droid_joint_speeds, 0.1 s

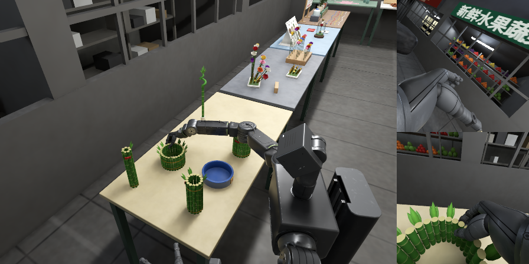R joints 73 64 -75 64 78 -39 55, 659 -492 81, 36 41 -84, 75 -66 0, 8, tips 14 30 106, 19 52 107, 3 49 107, -9 44 101, -23 63 92. L joints 9 52 25 143 48 -58 109, 460 269 340, 65 -76 -7, -76 -64 -10, 81, tips 13 10 103, 18 -89 104, 3 -89 105, -11 -90 102, -24 -88 86. Torso joints 670. Base. Camera 287 611 1022, 14 -79 -59, -99 -17 -1

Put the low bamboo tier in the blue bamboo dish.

[0.12, 0.04, -0.02, 0.06, 0.00, -0.11, 0.02, 1.00, 0.000, 0.000, 0.000, 0.000, 0.000, 0.000, 0.000, 0.000, 0.000, 0.000, 0.000, 0.000, 0.000, 0.000, 0.000, 0.00, 0.00, 0.00, 0.00, 0.00, 0.00, 0.00, 0.00, 0.000, 0.000, 0.000, 0.000, 0.000, 0.000, 0.000, 0.000, 0.000, 0.000, 0.000, 0.000, 0.000, 0.000, 0.000, 0.001, 0.000, 0.000, 0.00]
